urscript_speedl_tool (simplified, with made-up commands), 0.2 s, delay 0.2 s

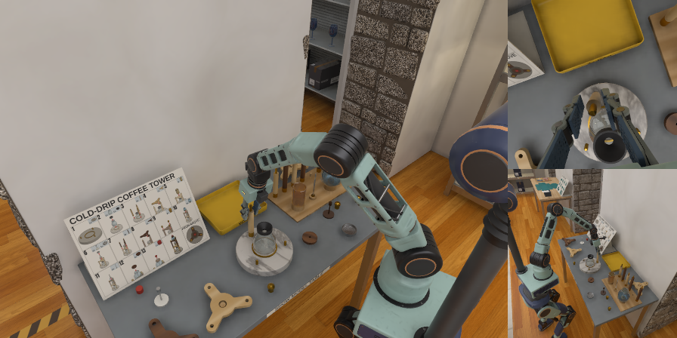R -20 933 929, -14 97 20, 83 0 56, 34. Base. Camera 1846, 0 62 78, 100 1 0

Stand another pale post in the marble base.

speedl(in_tool([0.062, 0.087, -0.139, 0.06, -0.09, -0.23]), a=5)
rq_move(193)
set_base([0.000, 0.000, 0.00])
